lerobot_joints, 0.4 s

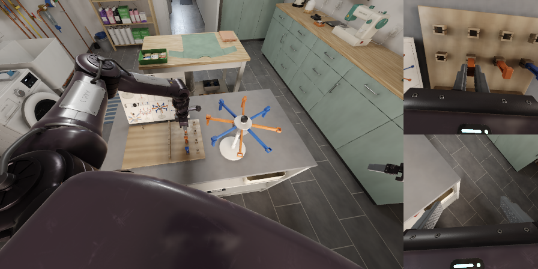R joints 27 119 -32 129 -51 -9 123, 431 -466 1224, 51 -23 -83, -12 -97 20, 110. L joints 87 39 -125 74 -54 7 68, 528 298 943, 0 0 -100, -87 -50 0, 13. Torso joints 913. Base. Head 22 57. Camera 120 25 1610, 50 20 -84, 37 -93 0
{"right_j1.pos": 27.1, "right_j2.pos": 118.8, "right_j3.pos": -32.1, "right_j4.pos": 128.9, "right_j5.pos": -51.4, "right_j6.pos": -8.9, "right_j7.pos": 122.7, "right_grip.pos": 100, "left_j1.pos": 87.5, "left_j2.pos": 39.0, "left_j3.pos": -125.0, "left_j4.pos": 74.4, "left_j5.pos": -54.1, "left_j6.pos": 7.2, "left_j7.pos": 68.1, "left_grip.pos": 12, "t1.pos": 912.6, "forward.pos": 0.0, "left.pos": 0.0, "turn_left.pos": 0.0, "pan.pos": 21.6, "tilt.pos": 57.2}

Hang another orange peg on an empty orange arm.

{"right_j1.pos": 27.3, "right_j2.pos": 118.9, "right_j3.pos": -32.3, "right_j4.pos": 128.9, "right_j5.pos": -51.2, "right_j6.pos": -8.9, "right_j7.pos": 122.6, "right_grip.pos": 100, "left_j1.pos": 95.4, "left_j2.pos": 41.8, "left_j3.pos": -125.4, "left_j4.pos": 82.2, "left_j5.pos": -59.0, "left_j6.pos": 7.9, "left_j7.pos": 67.0, "left_grip.pos": 0, "t1.pos": 912.8, "forward.pos": 0.0, "left.pos": 0.0, "turn_left.pos": 0.0, "pan.pos": 21.8, "tilt.pos": 57.2}
